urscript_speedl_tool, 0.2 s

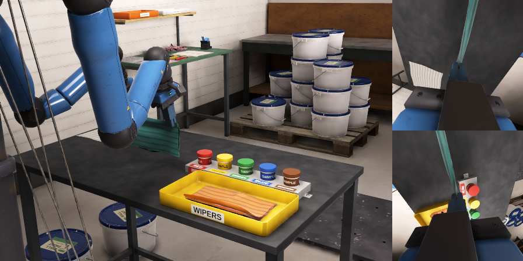R -95 446 1538, 15 97 20, 58 -25 78, 2. L -254 446 1655, 14 97 20, -58 24 -78, 2. Base. Camera 1485, -1 30 96, 100 3 0

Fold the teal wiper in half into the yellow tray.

speedl(in_tool([-0.001, -0.001, -0.001, 0.00, 0.00, 0.00]), a=5) # right
rq_move(252) # right
speedl(in_tool([0.000, 0.000, 0.000, 0.00, 0.00, 0.00]), a=5) # left
rq_move(251) # left
set_base([-0.066, -0.069, 0.01])
